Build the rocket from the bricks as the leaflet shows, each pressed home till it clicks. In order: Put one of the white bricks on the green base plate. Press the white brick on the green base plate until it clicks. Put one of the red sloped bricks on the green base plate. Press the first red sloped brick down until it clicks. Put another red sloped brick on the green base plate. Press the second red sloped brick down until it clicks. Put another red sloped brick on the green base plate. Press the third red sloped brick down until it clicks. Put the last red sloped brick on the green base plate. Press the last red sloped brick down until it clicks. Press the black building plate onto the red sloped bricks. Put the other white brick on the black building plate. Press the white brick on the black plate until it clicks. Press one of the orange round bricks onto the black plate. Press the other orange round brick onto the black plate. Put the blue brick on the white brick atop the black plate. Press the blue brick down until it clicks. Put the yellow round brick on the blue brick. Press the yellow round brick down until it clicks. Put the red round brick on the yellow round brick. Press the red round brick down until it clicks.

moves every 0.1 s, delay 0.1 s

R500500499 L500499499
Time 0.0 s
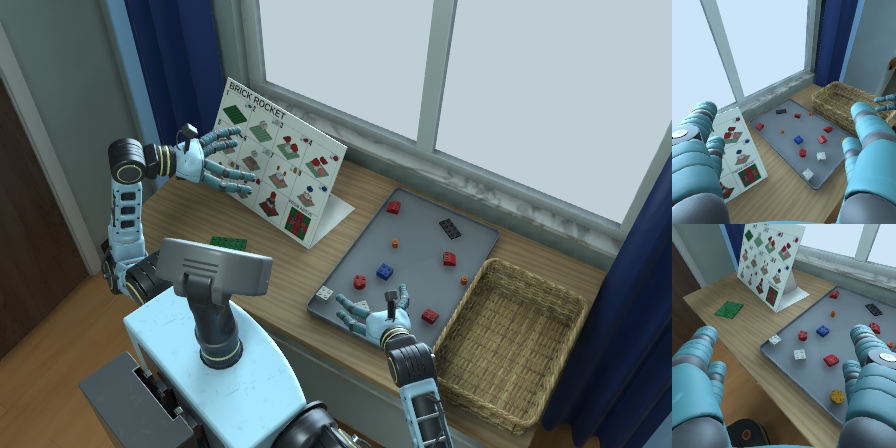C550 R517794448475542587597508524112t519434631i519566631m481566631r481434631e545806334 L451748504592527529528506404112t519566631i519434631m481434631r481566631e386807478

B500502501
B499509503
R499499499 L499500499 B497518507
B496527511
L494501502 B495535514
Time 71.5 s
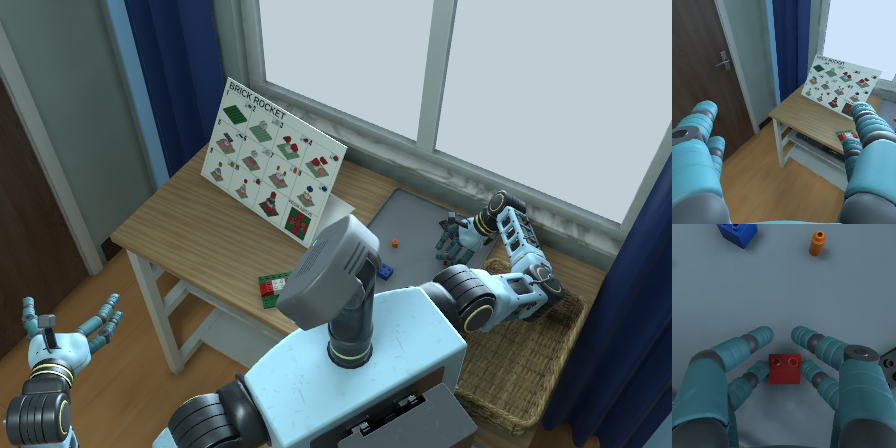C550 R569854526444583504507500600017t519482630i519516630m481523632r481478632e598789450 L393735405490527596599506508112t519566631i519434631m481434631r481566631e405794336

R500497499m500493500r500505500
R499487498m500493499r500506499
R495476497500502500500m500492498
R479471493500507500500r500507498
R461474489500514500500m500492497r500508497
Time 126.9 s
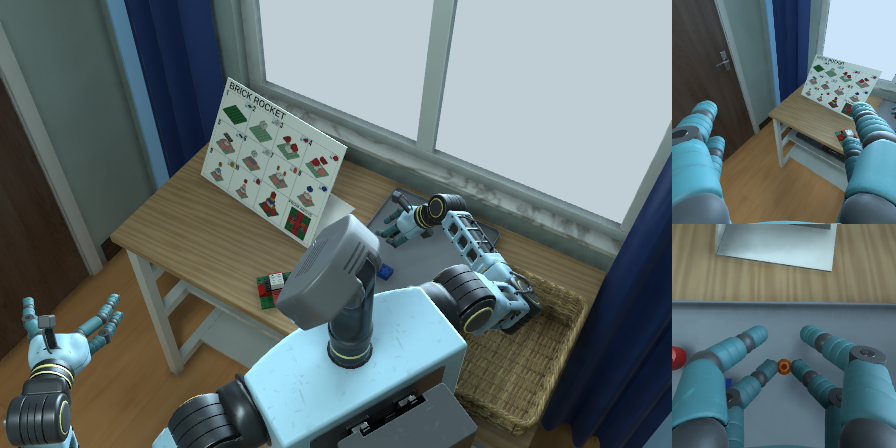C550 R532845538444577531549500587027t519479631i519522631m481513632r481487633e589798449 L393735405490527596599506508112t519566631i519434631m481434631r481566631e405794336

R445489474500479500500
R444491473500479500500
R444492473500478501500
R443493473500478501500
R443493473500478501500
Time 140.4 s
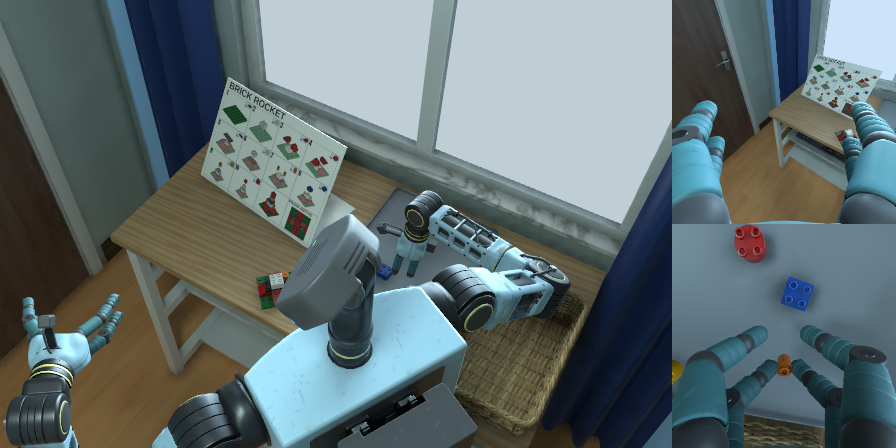C550 R538842507488599504528500596027t519479631i519522631m481514633r481487632e601785450 L393735405490527596599506508112t519566631i519434631m481434631r481566631e405794336

R430494492500485502500
R430494492500485501500
R430495493500485501500
R430495493500485501500
R431496493500485501500
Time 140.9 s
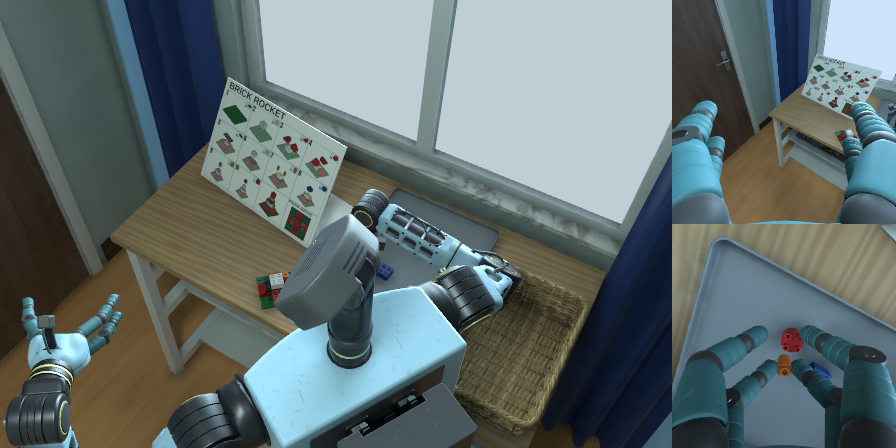C550 R508840504487599501507500600027t519479631i519522631m481514633r481487632e580795460 L393735405490527596599506509112t519566631i519434631m481434631r481566631e405794336

R431496492501485501500
R431496492501485501500
R431496492501485501500
R432496492500485501500
R433497492500485501500
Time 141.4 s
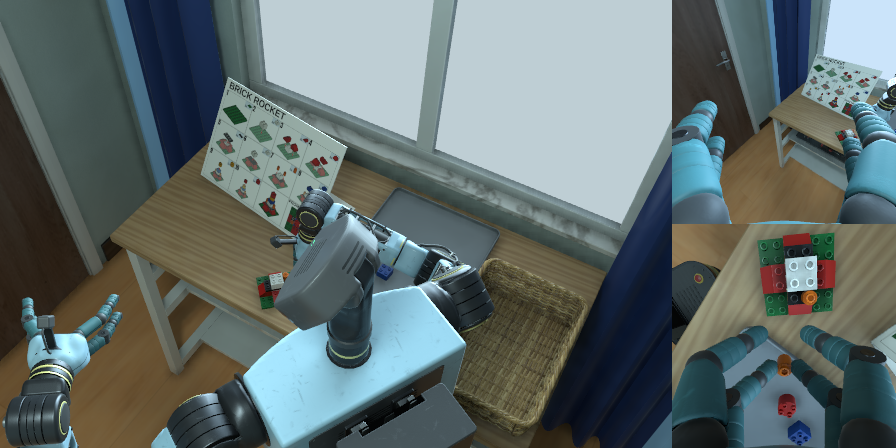C550 R477839501487599498484500599027t519479631i519522631m481514633r481487632e555797467 L393735405490527596599506509112t519566631i519434631m481434631r481566631e405794336

R436498493501486501500
R448502494501489501500
R463506496501492501500
R481507497
R493504499
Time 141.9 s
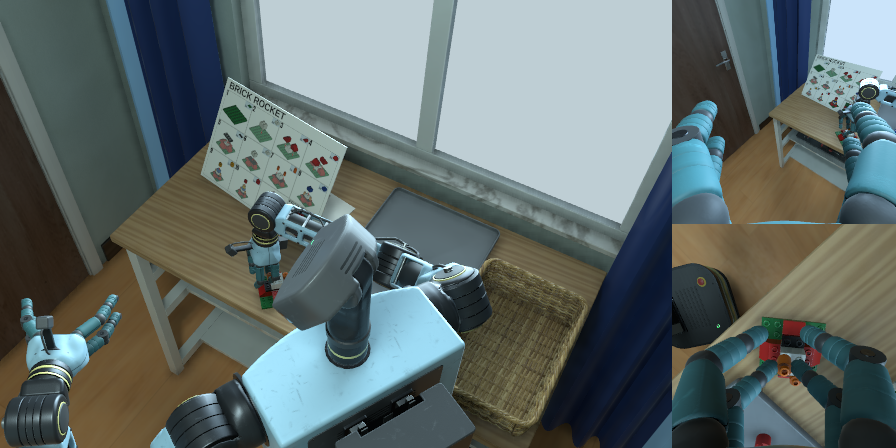C550 R454840499488599495467501594027t519479631i519522631m481514633r481487632e531791468 L392735405490527596599506508112t519566631i519434631m481434631r481566631e405794336

hold
R501500500500500501500
hold
R501500500500500501500
hold
R501502500
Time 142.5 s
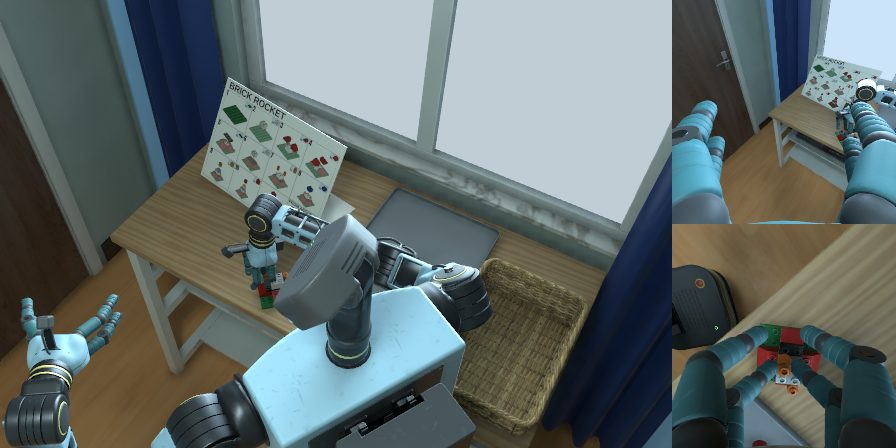C550 R453840499487599495466500594027t519479631i519522631m481514633r481487632e529790467 L393735405490527596599506508112t519566631i519434631m481434631r481566631e405794336

R501504500
R500510500
R501514500
R501515500
R502513500
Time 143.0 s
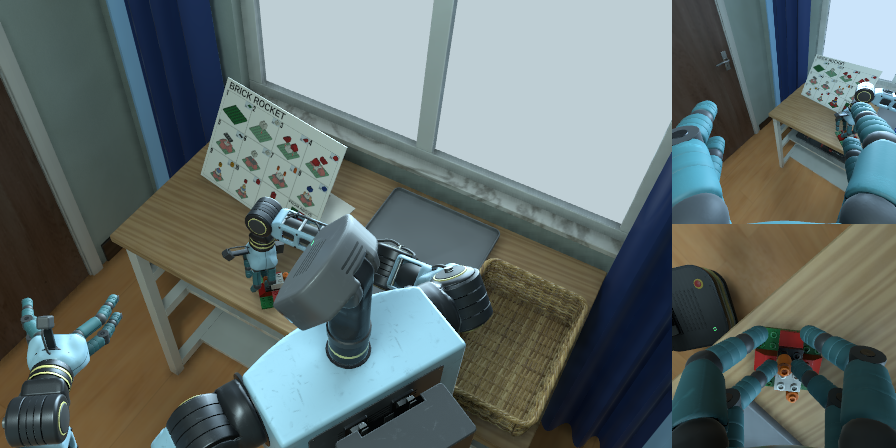C550 R452844499487599495466500594027t519479631i519522631m481514633r481487632e528791467 L393735405490527596599506508112t519566631i519434631m481434631r481566631e405794336

R503509500
R503506500
R502503500
R501503499
hold
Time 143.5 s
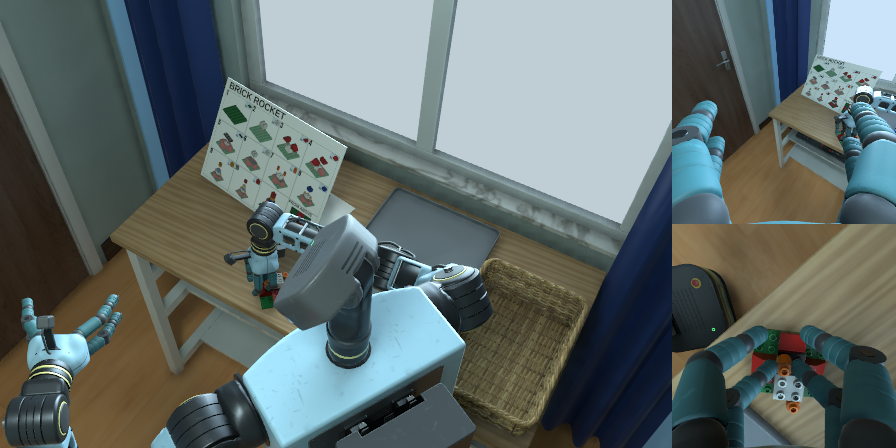C550 R453848499487599495466500594027t519479631i519522631m481514633r481487632e528792466 L393735405490527596599506508112t519566631i519434631m481434631r481566631e405794337

hold
hold
R502501500
hold
hold
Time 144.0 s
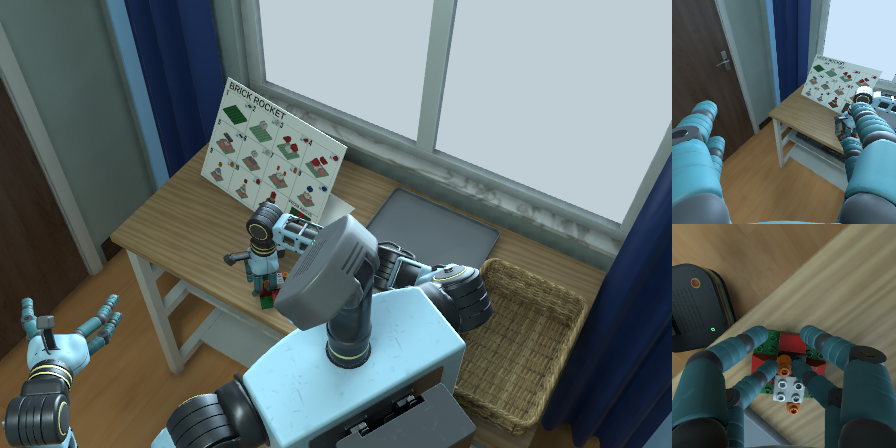C550 R453848499487599496466500594027t519479631i519522631m481514633r481487632e528792466 L393735405490527596599506508112t519566631i519434631m481434631r481566631e405794337

R501502500
hold
R501503500
hold
hold
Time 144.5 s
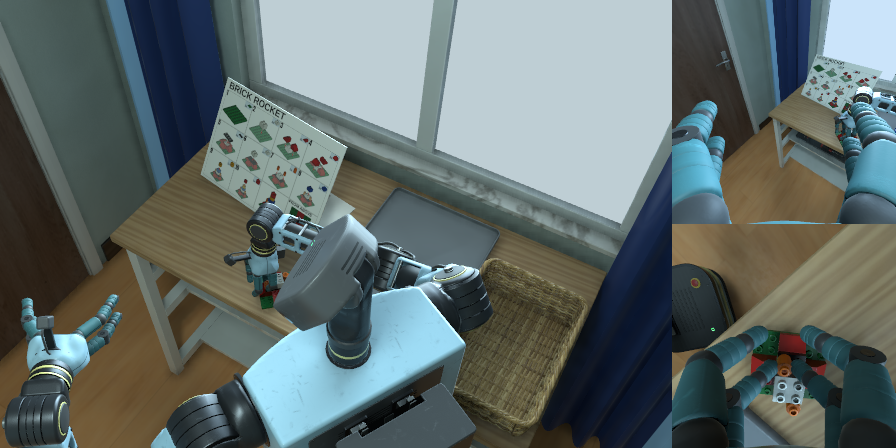C550 R453849499487599495466500594027t519479631i519522631m481514633r481487632e528792466 L393735405490527596599506508112t519566631i519434631m481434631r481566631e405794336

R501502499
R501503499
hold
R502504500
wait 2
R502504500
hold
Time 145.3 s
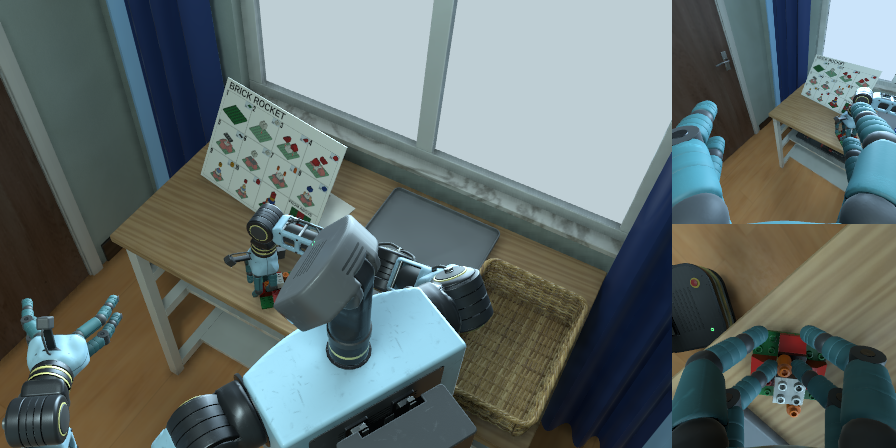C550 R453849499487599496466500594027t519479631i519522631m481513632r481487632e528792466 L393735405490527596599506508112t519566631i519434631m481434631r481566631e405794337

R501503500m500497498r500503498
R501502500m500495497r500504497
R501501500r500505497
Rm500491496r500508496
R502500499m500489496r500511496
Rm500487495r500512496
hold
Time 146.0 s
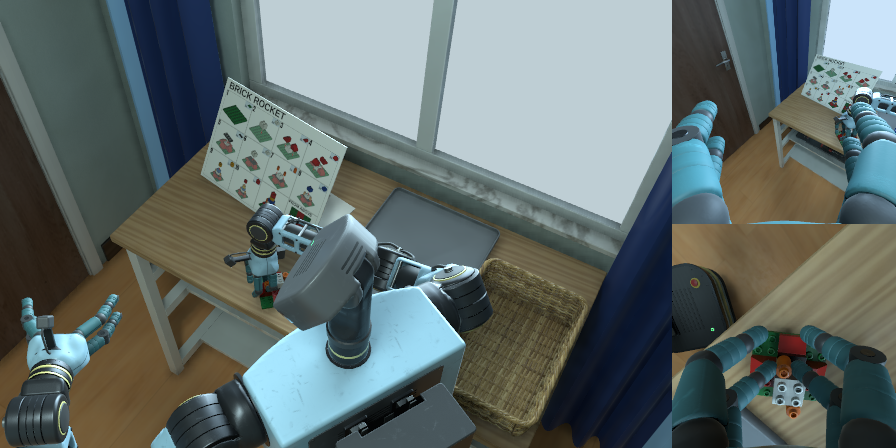C550 R453849499487599495466500594027t519479631i519522631m481513631r481486631e528792466 L393735405490527596599506508112t519566631i519434631m481434631r481566631e405794336

Rt500499500i500501500m500508500r500492500
Rm500506499r500494499
hold
Rm500507500r500493500
Rm500505500r500495500
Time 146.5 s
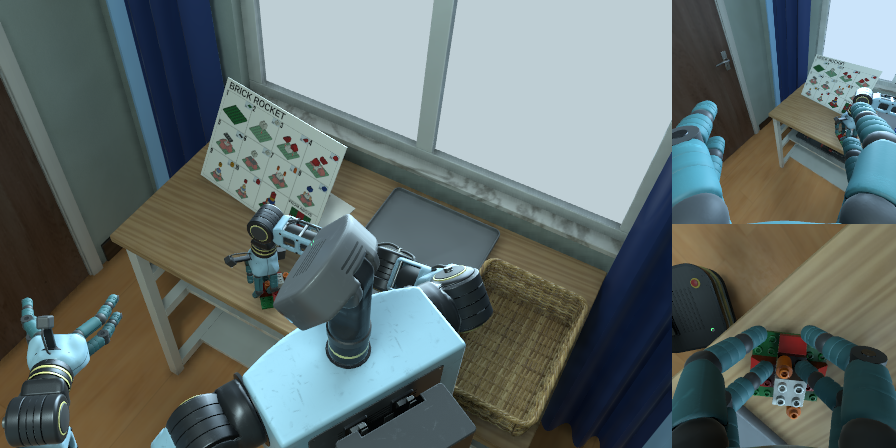C550 R453849499487599495466500594029t519478632i519523631m481519630r481481630e528792466 L393735405490527596599506508112t519566631i519434631m481434631r481566631e405794336

Rr500497501
hold
Rm500500501
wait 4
R502499500
hold
hold
hold
R502487499t500495500i500505500m500505500r500495500
R503473500t500493500i500506500m500506500r500494500
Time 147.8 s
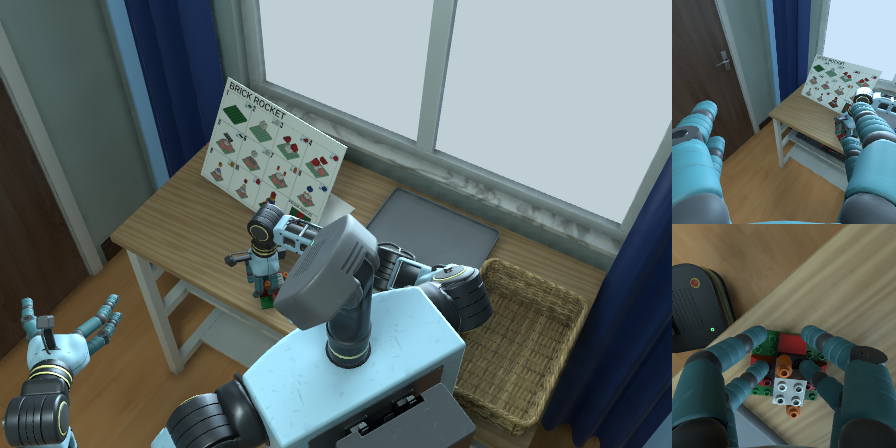C550 R453849499487599495466500594029t519478632i519523631m481523632r481477631e528792466 L393735405490527596599506508112t519566631i519434631m481434631r481566631e405794337

R512458503499504502500
R524453506498508504500
R539461509498514507500
R550475512498518509500i500501500e555512503
R556489514497520511500
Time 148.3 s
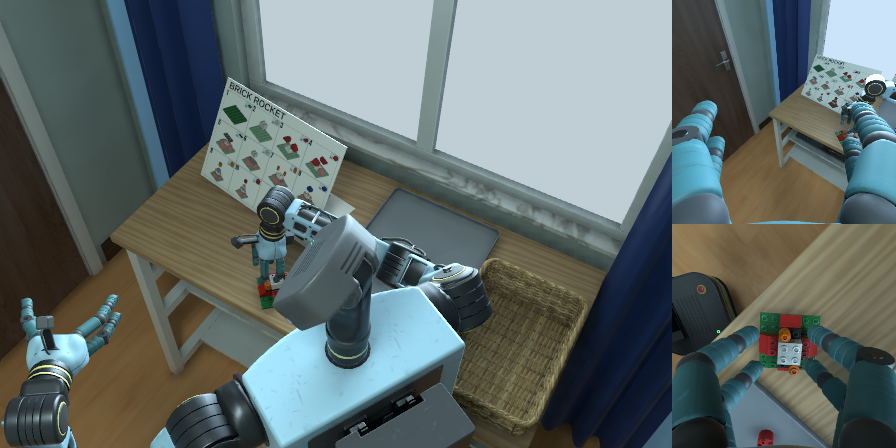C550 R459834501482598496474499596041t519471632i519528631m481528632r481471631e537793468 L393735405490527596599506508112t519566631i519434631m481434631r481566631e405794337

R558497514498521512500
R559502514498521512500
R559504513499522511500
R559505513500521511500
R559506513501521511500
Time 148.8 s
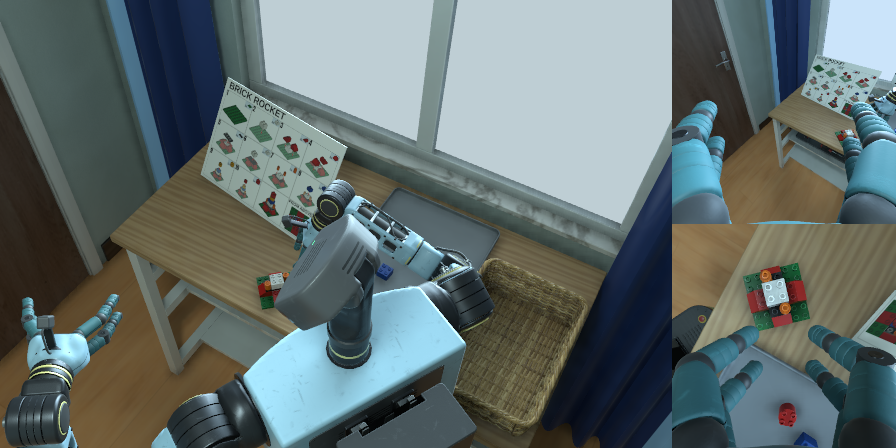C550 R483832507464593502505500600042t519471632i519529631m481529632r481471631e564799464 L393735405491527596599506508112t519566631i519434631m481434631r481566631e405794337

R559507513502521511500
R559508512503522511500
R559508512504522511500
R558510511505521510500
R557515511505521510500
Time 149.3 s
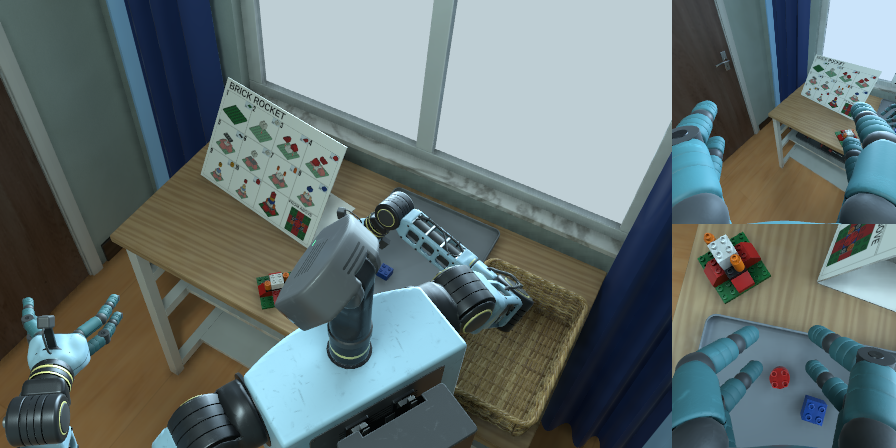C550 R507834513452586518536501593042t519471632i519529631m481529632r481471631e587799449 L393735405491527596599506508112t519566631i519434631m481434631r481566631e405794336

R553522510505520509500
R541527507504515506500
R527528504503510503500
R513521502502505501500
hold
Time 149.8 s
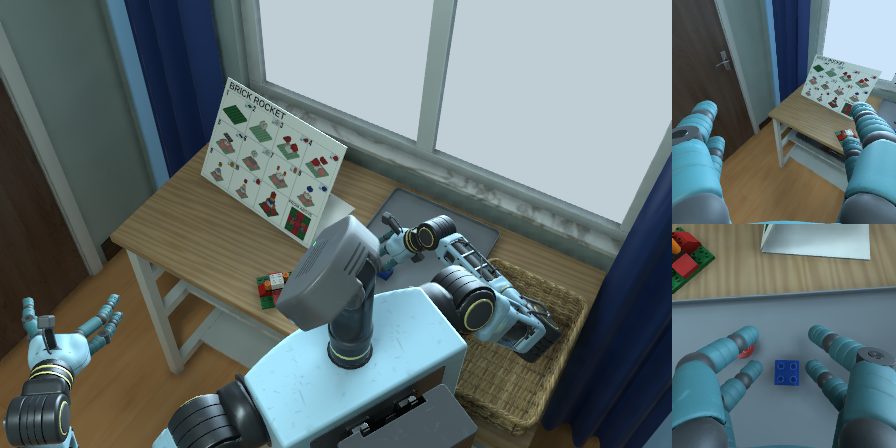C550 R527843517449578536558501581042t519471632i519529631m481529632r481471631e596799433 L393735405490527596599506508112t519566631i519434631m481434631r481566631e405794336

hold
R501500499
hold
R501501499
R500508499
R499516498
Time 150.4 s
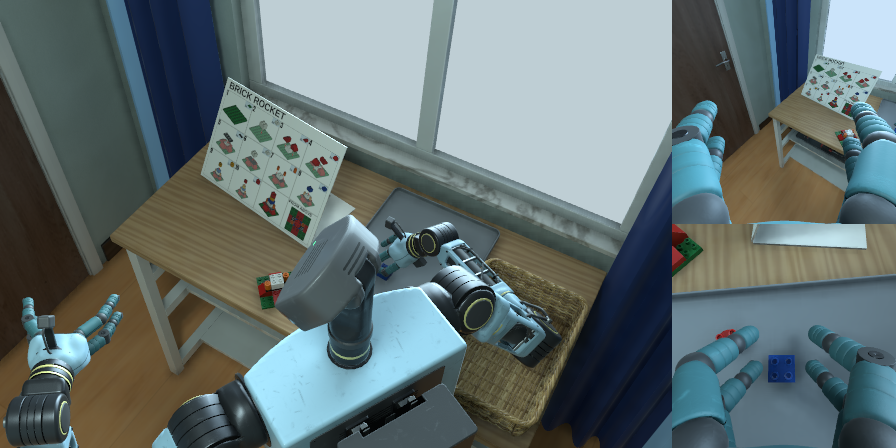C550 R529846518449577538560500580042t519471632i519529631m481529632r481471631e596800431 L393735405490527596599506508112t519566631i519434631m481434631r481566631e405794336

R498520498
R499519498
R500512499
R501506499
hold
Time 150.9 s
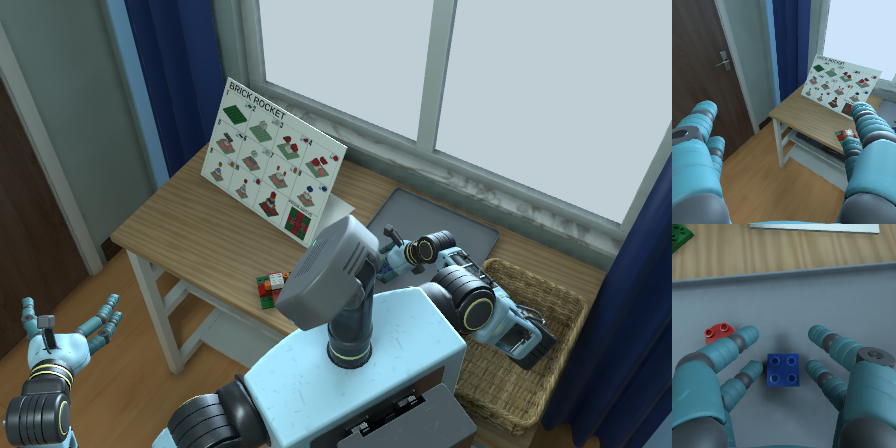C550 R528853517449578537560500580042t519471632i519529631m481529632r481471631e594802431 L393735405490527596599506508112t519566631i519434631m481434631r481566631e405794336

hold
hold
Rt500506500i500495500m500494500r500506500
hold
Rt500506500i500495500m500494500r500506500
Rt500506500i500495500m500494500r500506500
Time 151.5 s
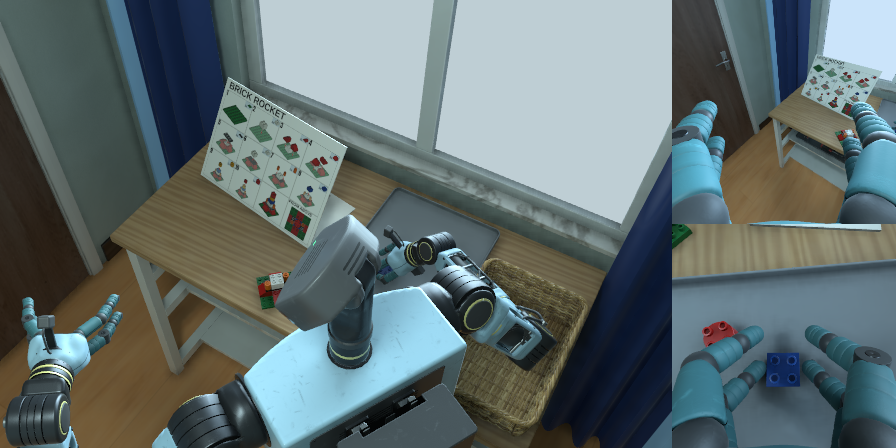C550 R528854517449578537560500580033t519476632i519525631m481524632r481476631e593802430 L393735405490527596599506508112t519566631i519434631m481434631r481566631e405794336

Ri500495500
Rt500503499i500496499m500494498r500505498
Rt500506498i500491497m500488496r500511496
Rt500501500i500498500m500496499r500504499
Rm500496499r500505499
